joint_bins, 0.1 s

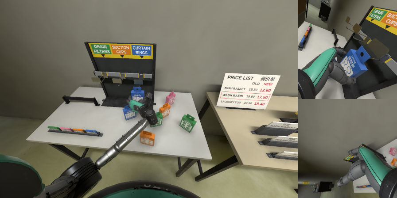R joints 89 45 -30 113 -97 71 -53, 408 -60 784, 14 99 0, 94 -14 -30, 96, tips 15 -12 123, 21 106 124, 4 106 125, -13 107 122, -28 104 102. L joints 18 6 -41 89 124 83 -24, 562 128 200, 93 0 -37, 0 -100 0, 80, tips 15 0 124, 24 -95 126, 6 -95 125, -10 -42 56, -22 -42 51. Torso joints 409. Base. Head 6 43. Camera 87 8 653, 72 7 -69, 10 -100 0

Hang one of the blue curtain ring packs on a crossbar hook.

128 128 128 128 128 128 128 255 128 128 128 128 128 128 128 128 128 128 128 128 128 128 128 131 126 129 123 129 127 127 172 128 128 128 128 128 128 128 128 128 128 128 128 128 128 128 128 128 128 128 128 128
